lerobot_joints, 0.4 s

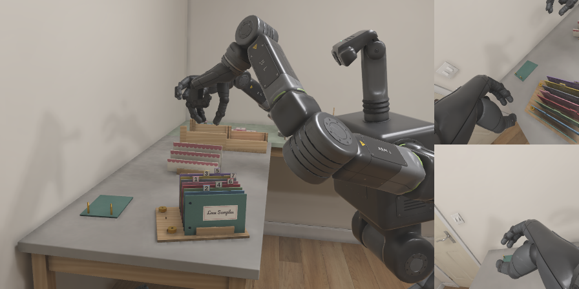R joints 104 80 -62 114 -98 46 -95, 541 -285 334, 45 77 -45, 89 -43 17, 31, tips 15 23 125, 24 69 126, 6 70 125, -10 40 66, -21 39 60. L joints 116 23 -57 92 80 -97 39, 513 28 319, 3 -5 -100, -87 50 -5, 23, tips 15 -26 124, 24 -63 126, 6 -65 126, -10 -40 66, -22 -39 60. Torso joints 165. Base. Camera 633 942 477, -15 -96 -23, -99 15 4
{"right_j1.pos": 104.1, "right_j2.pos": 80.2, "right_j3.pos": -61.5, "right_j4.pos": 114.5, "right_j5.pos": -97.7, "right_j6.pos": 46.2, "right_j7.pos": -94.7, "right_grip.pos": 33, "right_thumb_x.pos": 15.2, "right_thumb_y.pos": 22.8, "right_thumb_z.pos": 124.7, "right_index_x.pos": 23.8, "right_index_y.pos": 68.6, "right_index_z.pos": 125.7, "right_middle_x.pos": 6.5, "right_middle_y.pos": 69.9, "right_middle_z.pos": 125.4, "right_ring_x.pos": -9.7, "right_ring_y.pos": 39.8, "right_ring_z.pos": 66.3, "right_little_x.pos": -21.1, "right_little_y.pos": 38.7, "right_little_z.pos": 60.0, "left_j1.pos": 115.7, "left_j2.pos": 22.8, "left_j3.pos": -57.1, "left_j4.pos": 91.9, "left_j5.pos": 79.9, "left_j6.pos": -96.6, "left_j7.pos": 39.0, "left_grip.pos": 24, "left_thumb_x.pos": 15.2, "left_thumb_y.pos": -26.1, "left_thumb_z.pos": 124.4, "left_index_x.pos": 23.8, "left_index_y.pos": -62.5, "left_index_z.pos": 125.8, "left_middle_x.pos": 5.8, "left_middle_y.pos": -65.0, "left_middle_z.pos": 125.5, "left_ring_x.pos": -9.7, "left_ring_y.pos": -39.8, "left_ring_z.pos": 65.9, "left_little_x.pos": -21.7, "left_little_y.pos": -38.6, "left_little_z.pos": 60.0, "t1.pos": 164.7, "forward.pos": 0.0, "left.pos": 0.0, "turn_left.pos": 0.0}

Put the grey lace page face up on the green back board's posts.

{"right_j1.pos": 98.1, "right_j2.pos": 87.3, "right_j3.pos": -62.9, "right_j4.pos": 121.6, "right_j5.pos": -98.1, "right_j6.pos": 31.9, "right_j7.pos": -84.1, "right_grip.pos": 29, "right_thumb_x.pos": 15.2, "right_thumb_y.pos": 26.2, "right_thumb_z.pos": 124.5, "right_index_x.pos": 23.8, "right_index_y.pos": 68.0, "right_index_z.pos": 124.7, "right_middle_x.pos": 6.4, "right_middle_y.pos": 67.5, "right_middle_z.pos": 125.4, "right_ring_x.pos": -9.8, "right_ring_y.pos": 39.9, "right_ring_z.pos": 66.1, "right_little_x.pos": -21.1, "right_little_y.pos": 38.7, "right_little_z.pos": 59.0, "left_j1.pos": 109.3, "left_j2.pos": 22.0, "left_j3.pos": -55.2, "left_j4.pos": 97.3, "left_j5.pos": 82.2, "left_j6.pos": -90.2, "left_j7.pos": 31.5, "left_grip.pos": 11, "left_thumb_x.pos": 15.3, "left_thumb_y.pos": -35.0, "left_thumb_z.pos": 123.5, "left_index_x.pos": 22.9, "left_index_y.pos": -58.0, "left_index_z.pos": 124.8, "left_middle_x.pos": 5.8, "left_middle_y.pos": -58.6, "left_middle_z.pos": 124.5, "left_ring_x.pos": -9.8, "left_ring_y.pos": -39.8, "left_ring_z.pos": 65.8, "left_little_x.pos": -20.7, "left_little_y.pos": -38.6, "left_little_z.pos": 59.1, "t1.pos": 164.6, "forward.pos": -0.1, "left.pos": 0.0, "turn_left.pos": 0.0}
